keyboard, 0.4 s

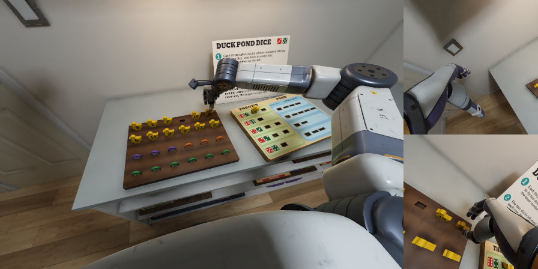R 35 402 498, 0 100 0, -26 0 97, 35, tips 15 22 125, 24 72 126, 7 72 126, -10 40 66, -21 39 60. L -508 68 367, 0 100 0, 25 0 -97, 96, tips 15 12 123, 21 -106 124, 4 -106 125, -13 -107 122, -28 -104 102. Base. Head -15 51. Camera 1286, 0 78 63, 100 0 0

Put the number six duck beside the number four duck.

R> f13 x11 thumb 0 7 0 index 0 -6 0 middle 0 -6 0
